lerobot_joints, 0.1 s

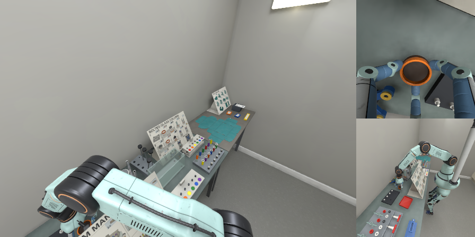R joints -29 59 75 -4 42 -47, 521 297 31, 0 0 -100, 19 98 0, 54, tips 0 -35 147, 30 19 147, -29 17 146. Torso joints 309. Base. Camera 29 143 804, 57 -63 -53, -74 -67 0
{"j1.pos": -28.8, "j2.pos": 58.6, "j3.pos": 74.8, "j4.pos": -3.9, "j5.pos": 42.3, "j6.pos": -47.2, "grip.pos": 38, "thumb_x.pos": 0.0, "thumb_y.pos": -35.1, "thumb_z.pos": 146.6, "index_x.pos": 30.2, "index_y.pos": 18.8, "index_z.pos": 146.7, "middle_x.pos": -29.1, "middle_y.pos": 16.9, "middle_z.pos": 146.4, "t1.pos": 309.3, "forward.pos": 0.0, "left.pos": 0.0, "turn_left.pos": 0.0}

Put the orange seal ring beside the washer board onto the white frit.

{"j1.pos": -28.9, "j2.pos": 57.8, "j3.pos": 75.1, "j4.pos": -3.9, "j5.pos": 42.7, "j6.pos": -47.2, "grip.pos": 27, "thumb_x.pos": 0.0, "thumb_y.pos": -27.8, "thumb_z.pos": 144.9, "index_x.pos": 21.1, "index_y.pos": 12.6, "index_z.pos": 144.1, "middle_x.pos": -22.0, "middle_y.pos": 12.9, "middle_z.pos": 144.7, "t1.pos": 309.3, "forward.pos": 0.0, "left.pos": 0.1, "turn_left.pos": 0.0}
